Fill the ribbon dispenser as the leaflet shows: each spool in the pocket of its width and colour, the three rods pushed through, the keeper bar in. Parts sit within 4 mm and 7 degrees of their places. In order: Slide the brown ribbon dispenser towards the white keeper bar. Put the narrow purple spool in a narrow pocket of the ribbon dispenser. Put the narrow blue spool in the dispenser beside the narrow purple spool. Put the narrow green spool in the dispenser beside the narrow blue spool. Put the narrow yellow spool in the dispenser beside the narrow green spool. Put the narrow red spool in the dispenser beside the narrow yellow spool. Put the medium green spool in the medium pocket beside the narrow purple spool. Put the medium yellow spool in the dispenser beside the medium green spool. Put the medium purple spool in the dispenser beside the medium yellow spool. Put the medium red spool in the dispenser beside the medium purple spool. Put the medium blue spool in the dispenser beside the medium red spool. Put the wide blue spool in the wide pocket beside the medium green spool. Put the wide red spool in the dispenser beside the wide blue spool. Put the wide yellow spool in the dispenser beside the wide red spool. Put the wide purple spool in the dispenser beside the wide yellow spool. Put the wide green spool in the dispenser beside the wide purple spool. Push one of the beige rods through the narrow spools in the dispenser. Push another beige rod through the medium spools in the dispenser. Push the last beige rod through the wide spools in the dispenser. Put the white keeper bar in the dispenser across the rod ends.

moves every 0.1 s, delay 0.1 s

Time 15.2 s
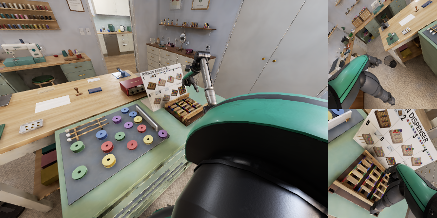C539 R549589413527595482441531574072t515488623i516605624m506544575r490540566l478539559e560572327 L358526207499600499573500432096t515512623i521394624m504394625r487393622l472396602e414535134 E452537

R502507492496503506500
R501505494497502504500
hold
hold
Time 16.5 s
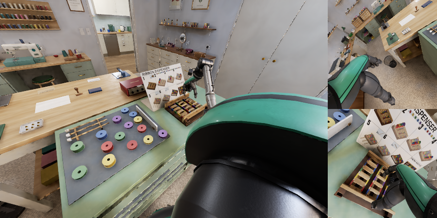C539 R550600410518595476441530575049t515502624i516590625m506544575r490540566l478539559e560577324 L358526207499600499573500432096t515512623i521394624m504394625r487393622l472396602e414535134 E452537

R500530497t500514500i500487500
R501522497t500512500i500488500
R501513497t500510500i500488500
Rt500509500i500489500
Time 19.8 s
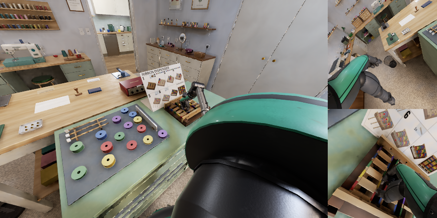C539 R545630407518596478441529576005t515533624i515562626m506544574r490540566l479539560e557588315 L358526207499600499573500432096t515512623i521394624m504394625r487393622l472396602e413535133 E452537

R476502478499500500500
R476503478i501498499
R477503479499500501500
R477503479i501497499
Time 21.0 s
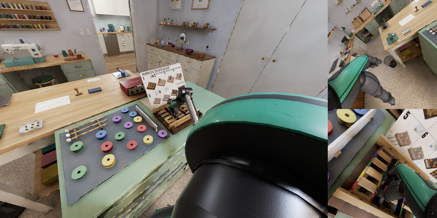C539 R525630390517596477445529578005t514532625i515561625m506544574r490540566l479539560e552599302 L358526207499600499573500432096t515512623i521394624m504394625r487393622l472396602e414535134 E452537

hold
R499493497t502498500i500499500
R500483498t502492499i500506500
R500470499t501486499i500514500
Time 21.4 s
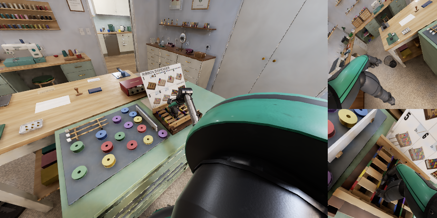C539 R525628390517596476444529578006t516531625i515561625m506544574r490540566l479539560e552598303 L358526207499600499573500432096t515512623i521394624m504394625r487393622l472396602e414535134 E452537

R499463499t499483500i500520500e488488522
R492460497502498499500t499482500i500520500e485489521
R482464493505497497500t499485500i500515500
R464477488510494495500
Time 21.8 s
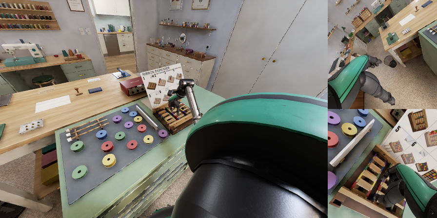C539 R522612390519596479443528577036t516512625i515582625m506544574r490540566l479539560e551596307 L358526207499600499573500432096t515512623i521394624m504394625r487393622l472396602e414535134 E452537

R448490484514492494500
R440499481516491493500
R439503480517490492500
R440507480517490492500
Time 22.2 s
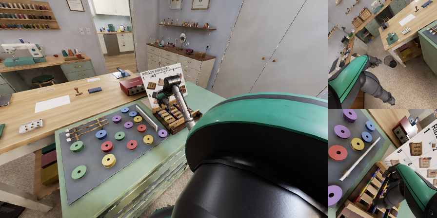C539 R501608385530595502437518575046t515505624i515588625m506544574r490540566l479539560e546599304 L358526207499600499573500432096t515512623i521394624m504394625r487393622l472396602e414535134 E452537

R441511480517490493500
R441514481517491494500
R442516481517491493500
R443517481516491493500
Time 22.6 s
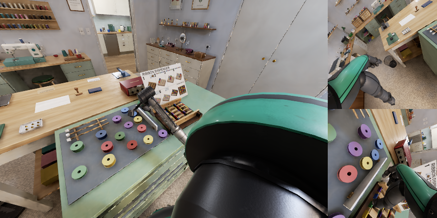C539 R475612379538588529429508570046t515505624i515588625m506544574r490540566l479539560e540601301 L358526207499600499573500432096t515512623i521394624m504394625r487393622l472396602e414535134 E452537

R446518482516491493500
R454517484514492494500
R463515487511493496500
R474511491508495497500
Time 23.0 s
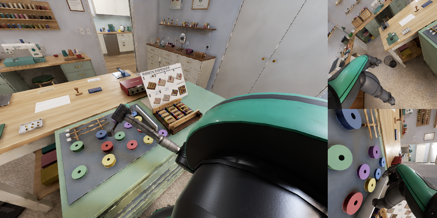C539 R454618373542575551421502562046t515505624i515588625m506544574r490540566l479539560e531601299 L358526207499600499573500432096t515512623i521394624m504394625r487393622l472396602e414535134 E452537

R484507494505497498500
R493504497503498499500
hold
R502501499
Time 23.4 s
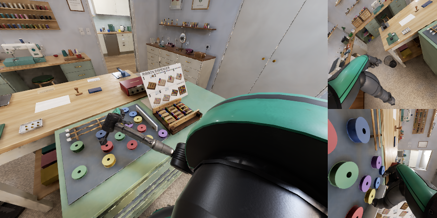C539 R447620371542570558419500558046t515505624i515588625m506544574r490540566l479539560e529601299 L358526207499600499573500432096t515512623i521394624m504394625r487393622l472396602e414535134 E452537

hold
hold
hold
R503501499
hold
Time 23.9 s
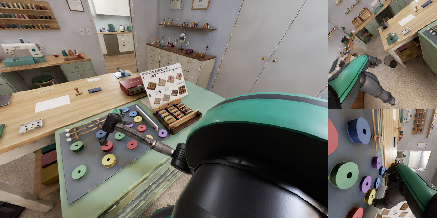C539 R447620371542570558419500558046t515505624i515588625m506544574r490540566l479539560e529601299 L358526207499600499573500432096t515512623i521394624m504394625r487393622l472396602e414535134 E452537

hold
hold
R502508501
R501515502
R501520502500501500500
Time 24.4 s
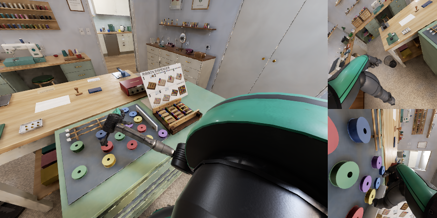C539 R448623372542570558419500559046t515505624i515588625m506544574r490540566l479539560e529601298 L358526207499600499573500432096t515512623i521394624m504394625r487393622l472396602e414535134 E452537

R501521502
R501519501
R502516500
R502513499
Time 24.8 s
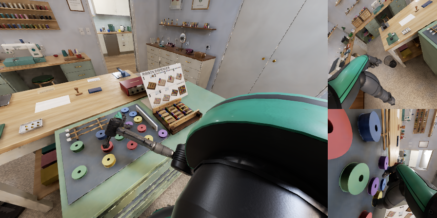C539 R447630373543570557419500559046t515505624i515588625m506544574r490540566l479539560e529601297 L358526207499600499573500432096t515512623i521394624m504394625r487393622l472396602e414535134 E452537

R502510499
hold
R501502499
hold
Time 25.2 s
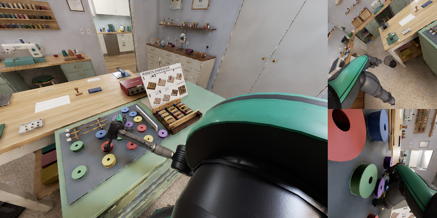C539 R447634373543570558419500559046t515505624i515588625m506544574r490540566l479539560e529602297 L358526207499600499573500432096t515512623i521394624m504394625r487393622l472396602e414535134 E452537

hold
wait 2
Rt500506500i500494500
Rt500512500i500489500
Rt500512500i500488500
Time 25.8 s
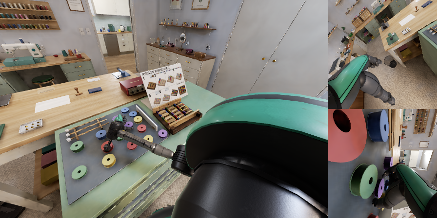C539 R447634373542570558419500559038t515510624i515583625m506544574r490540566l479539560e529602297 L358526207499600499573500432096t515512623i521394624m504394625r487393622l472396602e414535134 E452537

Rt500511500i500488500
Rt500499500i500499500
Rt500503499i500495499m500500499r500500499l500500499
Rt501509499i501491499m500500497r500500497l500500497
Rt501511499i501489499l501500497
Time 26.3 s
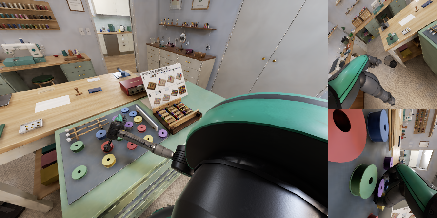C539 R447634373542570558419500559033t515513624i515578625m506544573r490540565l478539559e529602297 L358526207499600499573500432096t515512623i521394624m504394625r487393622l472396602e414535134 E452537

R502500499t501513499i501488499m500500497r500500497
Rm500500497r500500497l501501498
Ri501488498m500500497l501500498
Rm500500497r500500497l500500498
Rm500500497r500500497l500500498
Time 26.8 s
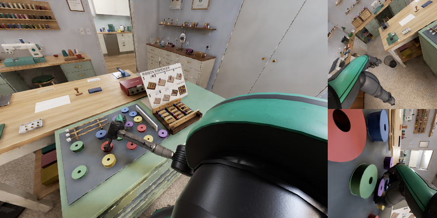C539 R447634373542570558419500559032t515514624i515578625m506544568r490540561l479540555e529602297 L358526207499600499573500432096t515512623i521394624m504394625r487393622l472396602e414535134 E452537

R502495499
R502485499t500513498m500500497r500501497l500501498
R503473501500502502500
R507462503500505504500m500500497l500501498
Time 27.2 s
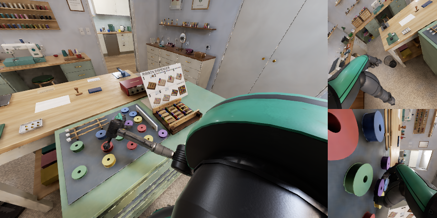C539 R447628373542570557420499560032t515514624i515578625m506544565r490541558l479541552e529601298 L358526207499600499573500432096t515512623i521394624m504394625r487393622l472396602e414535134 E452537

R514460508500511510500
R524465514500518517500t500512499m500501498r499501499l500501499
R531472518500523522500
R533476520500526524500
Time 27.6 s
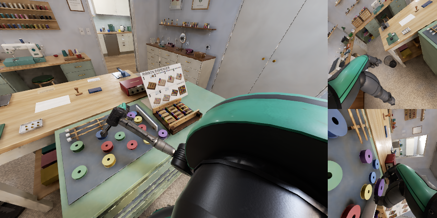C539 R456613378537579548438483576032t515514624i515578625m506545562r490542557l478542551e530602297 L358526207499600499573500432096t515512623i521394624m504394625r487393622l472396602e414535134 E452537

R534479521500527524500t501513499r500502499e492494509
R534483520500526524500e495492513
R534487520500526524500e493494509
R534492520500527524500
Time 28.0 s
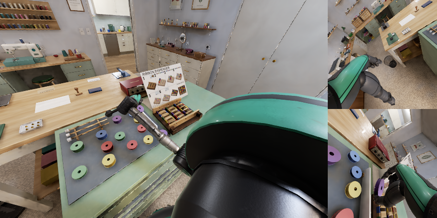C539 R469606387522591536480468593032t515514624i515578625m506545562r490543556l478542551e532602298 L358526207499600499573500432096t515512623i521394624m504394625r487393622l472396602e414535134 E452537

R534496519500527524500e488495506
R534498519500526524500e494494511
R535500519500526524500e493494510
R535503519500526524500e489494508
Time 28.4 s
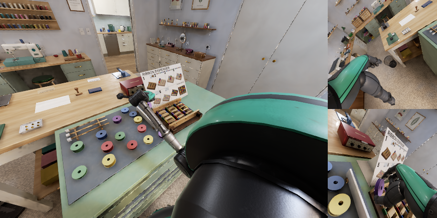C539 R482605395501595531527470591032t515514624i515578625m506545562r490543556l478542551e533602298 L358526207499600499573500432096t515512623i521394624m504394625r487393622l472396602e414535134 E452537

R534506519500526525500e491493509
R534508518500526525500e493493512
R532507517500525522500e489494511
R528508514500522519500e487493511
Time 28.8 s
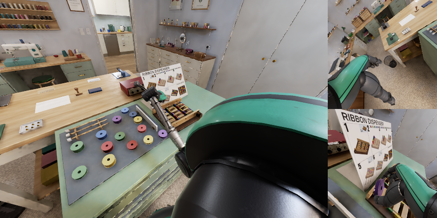C539 R495607403480592535567487573032t515514624i515578625m506545562r490543556l478542551e533602298 L358526207499600499573500432096t515512623i521394624m504394625r487393622l472396602e414535134 E452537

R522507511500517516500e490493512
R516505507500512511500e492492511
R510503503500507506500
hold
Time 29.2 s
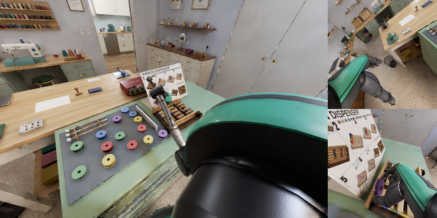C539 R501609407471587539581500559032t515514624i515578625m506545562r490543556l478542551e533601299 L358526207499600499573500432096t515512623i521394624m504394625r487393622l472396602e414535134 E452537

R502501499
hold
hold
R500509499
R500518500500500501500
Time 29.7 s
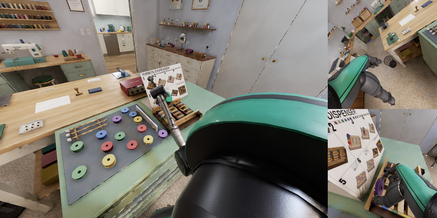C539 R502609407471587540581500559032t515514624i515578625m506545562r490543556l478542551e533602298 L358526207499600499573500432096t515512623i521394624m504394625r487393622l472396602e414535134 E452537

R500525501
R500524501
R500519500
R500512499
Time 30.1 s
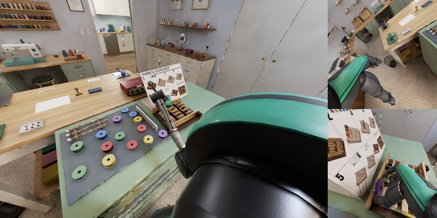C539 R501619408471587539581500559032t515514624i515578625m506545562r490543556l478542551e533602296 L358526207499600499573500432096t515512623i521394624m504394625r487393622l472396602e414535134 E452537

R501507499
R501505499502500501500
R502505497504500503500e503498506
R503506495507500505500e512500503
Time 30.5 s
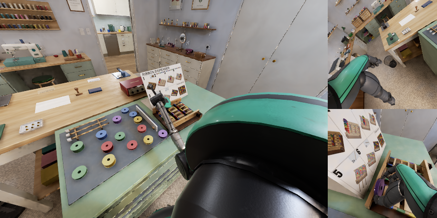C539 R501621409470586541581500559032t515514624i515578625m506545562r490543556l478542551e535603295 L358526207499600499573500432096t515512623i521394624m504394625r487393622l472396602e414535134 E452537

R505507494509500507500e511502498
R505508494509500508500e505503494
R505508494508500507500e503502496
R504508495507500505500e503500500
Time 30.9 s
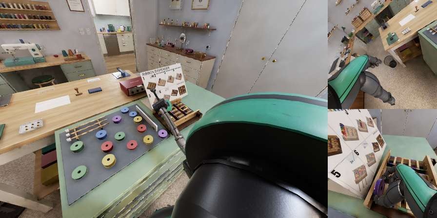C539 R502624407463578551581500559032t515514624i515578625m506545562r490543556l478542551e543606289 L358526207499600499573500432096t515512623i521394624m504394625r487393622l472396602e414535134 E452537

R503505497505500503500e499498505
hold
R501501499500500501500
hold
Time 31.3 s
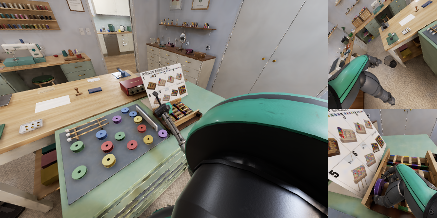C539 R502625407460573555581500559032t515514624i515578625m506545562r490543556l478542551e545606288 L358526207499600499573500432096t515512623i521394624m504394625r487393622l472396602e414535134 E452537

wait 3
Rt501506499i501494499
Rt500501500i500499500
Rt500499500i500501500
Rt500498500i500502500
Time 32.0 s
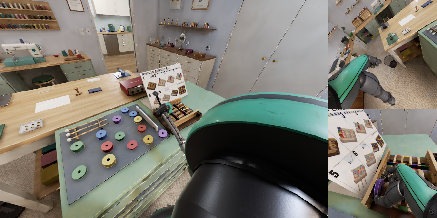C539 R502625407460573555581500559034t515513624i515579625m506545562r490543556l478542551e545606288 L358526207499600499573500432096t515512623i521394624m504394625r487393622l472396602e414535134 E452537

Rt500498500i500502500
Rt500497500i500503500
Rt500493500i500508500m500499504r500498503l501498502
Rm500498507r500499503l501497503
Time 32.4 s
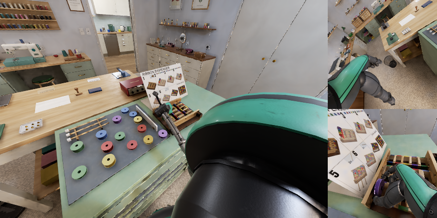C539 R502625407460573555581500559038t515510624i515582625m506545562r490543556l478542551e545606288 L358526207499600499573500432096t515512623i521394624m504394625r487393622l472396602e414535134 E452537

Rm500499508r500498507l500498505
Rm500499507r500500504l500499504
Rm500500505r500499503
Rr500500502l501500502
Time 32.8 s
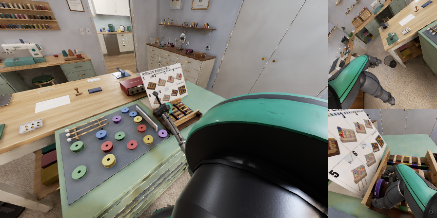C539 R502625407460573555581500559046t515505624i515588625m506543572r490541562l478539556e545606288 L358526207499600499573500432096t515512623i521394624m504394625r487393622l472396602e414535134 E452537

R502495498r500500502
R502485498r500500502l501500502
R500474499501499499500m500500501r500500502l500500502
R498464499501497497500
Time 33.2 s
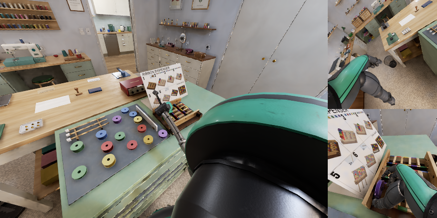C539 R502621406460573555581500559046t515504624i515588625m506543573r490541564l479539558e545606289 L358526207499600499573500432096t515512623i521394624m504394625r487393622l472396602e414535134 E452537

R492464498503491492500r500499501
R485474497505482484500r500499501e505491523
R479486496507477479500e512490523
R478494496508475477500
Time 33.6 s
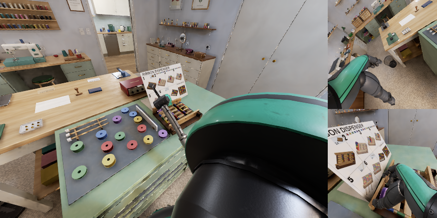C539 R497608406463577552567484572046t515504624i515588625m506543574r490540566l479539559e550603294 L358526207499600499573500432096t515512623i521394624m504394625r487393622l472396602e414535134 E452537

R477498495509474477500
R477500495509473477500
R477501495508474477500
R478503495508474477500
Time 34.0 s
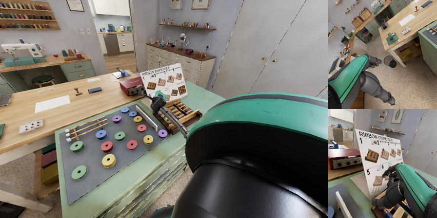C539 R487607404472582549526457586046t515504624i515588625m506543574r490540566l479539559e559599300 L358526207499600499573500432096t515512623i521394624m504394625r487393622l472396602e414535134 E452537

R477504494508474477500
R477506494508474477500e502478531
R478507495508474477500
R479508495508474477500
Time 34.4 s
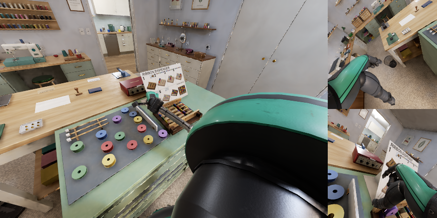C539 R476609402483585550477447582046t515504624i515588625m506543574r490540566l479539559e566590309 L358526207499600499573500432096t515512623i521394624m504394625r487393622l472396602e414535134 E452537

R478509495508474477500
R478509495508473477500
R478510495508473477500
R479511494508474477500
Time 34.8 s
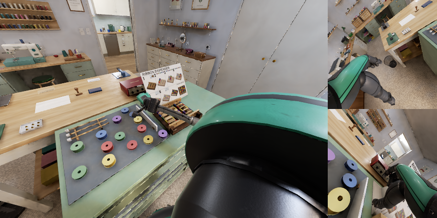C539 R466612401492583556432455558046t515504624i515588625m506543574r490540566l479539559e567580319 L358526207499600499573500432096t515512623i521394624m504394625r487393622l472396602e414535134 E452537

R479511494508474478500
R478511494507474478500
R479511495507475478500
R481510494507477480500
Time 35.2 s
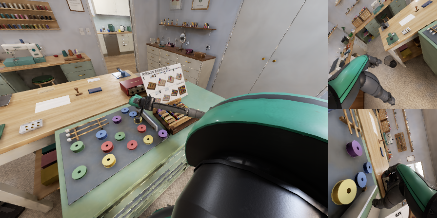C539 R457617400498578563405479523046t515504624i515588625m506543574r490540566l479539559e560571328 L358526207499600499573500432096t515512623i521394624m504394625r487393622l472396602e414535134 E452537

R485508495505482485500
R490505495503488490500
R495503496502493494500
hold
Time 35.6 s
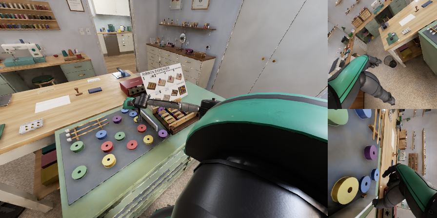C539 R451620399499573568400499500046t515504624i515588625m506543574r490540566l479539559e555568331 L358526207499600499573500432096t515512623i521394624m504394625r487393622l472396602e414535134 E452537

R502501498500499500500
hold
hold
R503509498
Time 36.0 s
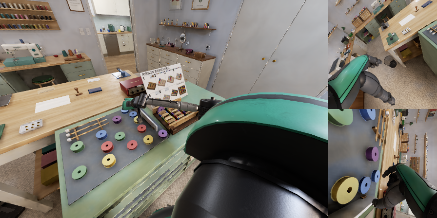C539 R450620399498573568400500497046t515504624i515588625m506543574r490540566l479539559e555568331 L358526207499600499573500432096t515512623i521394624m504394625r487393622l472396602e414535134 E452537

R503517498
R503522498
R503522499499500500500
R503521498
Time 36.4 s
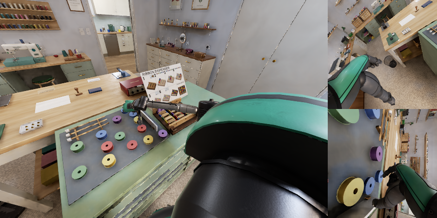C539 R450627399498573568400500498046t515504624i515588625m506543574r490540566l479539559e553571330 L358526207499600499573500432096t515512623i521394624m504394625r487393622l472396602e414535134 E452537

R503516497
R502513496
R502511497
hold
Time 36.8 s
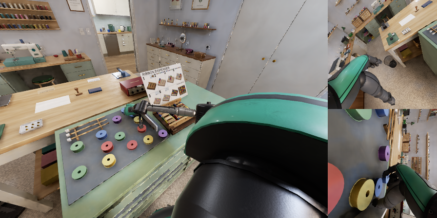C539 R450633399498574568400500497046t515504624i515588625m506543574r490540566l479539559e552573329 L358526207499600499573500432096t515512623i521394624m504394625r487393622l472396602e414535134 E452537

R503503497
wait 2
R502501497
hold
Rt500505500i500494500
Rt500511500i500488500
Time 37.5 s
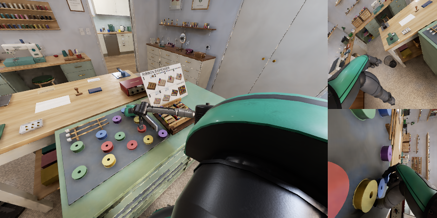C539 R450634399498574568400500497046t515504624i515588625m506543574r490540566l479539559e551573329 L358526207499600499573500432096t515512623i521394624m504394625r487393622l472396602e414535134 E452537

Rt500511500i500487500
Rt500511500i500488500
Rt500499500i500499500
Rt500503500i500496500m500500499r500500499l500500499
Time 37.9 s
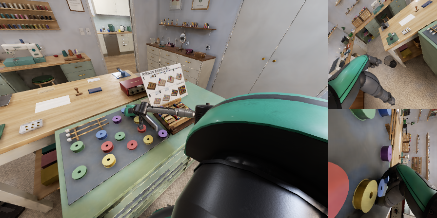C539 R450634399498574568400500497034t515512625i515578626m506543574r490540566l479539559e551573329 L358526207499600499573500432096t515512623i521394624m504394625r487393622l472396602e414535134 E452537

Rt501508499i501492499m500500497r500500497l501500497
Rt501511499i501489499
Rm500500497r500500497
Rt500513499i501487498m500500497r500500497l501501497
Rm500500497
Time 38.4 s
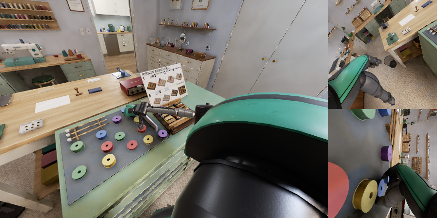C539 R450634399498574568400500497032t515513624i515577626m506543571r490540563l479539556e551573329 L358526207499600499573500432096t515512623i521394624m504394625r487393622l472396602e414535134 E452537

Rm500500497r500500497
Rm500500497r500500497l500500498
hold
Rm500500497r500501497l500500498
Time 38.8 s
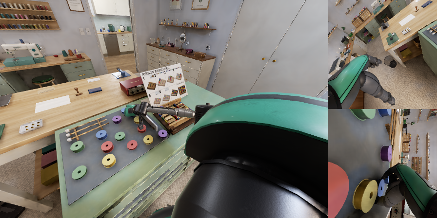C539 R450634399498574568400500497032t515513625i515577626m506543567r490540559l479540553e551573329 L358526207499600499573500432096t515512623i521394624m504394625r487393622l472396602e414535134 E452537

hold
hold
R502491497m500501498r499501499l500501499
R502479498500501501500
R505468499499505503500
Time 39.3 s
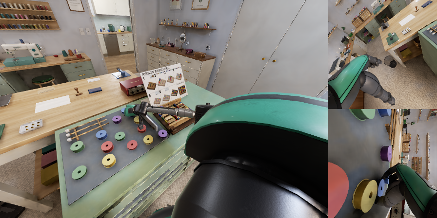C539 R450631399498573568400500497032t515513625i515577626m506544564r490541557l479540551e553572329 L358526207499600499573500432096t515512623i521394624m504394625r487393622l472396602e414535134 E452537

R508463498498509507500m500501499r500502499l500501499
R514467498495517513500
R519475500494524518500
R523482501493528520500
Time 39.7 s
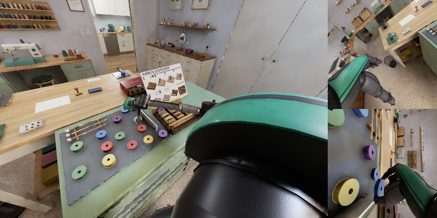C539 R454617399500577564402486516033t515513625i515577625m506545563r490543556l478542550e560572328 L358526207499600499573500432096t515512623i521394624m504394625r487393622l472396602e414535134 E452537

R523486500493528520500
R523487500493528521500e492520489
R523488500493529521500e490520489
R524489500493529521500
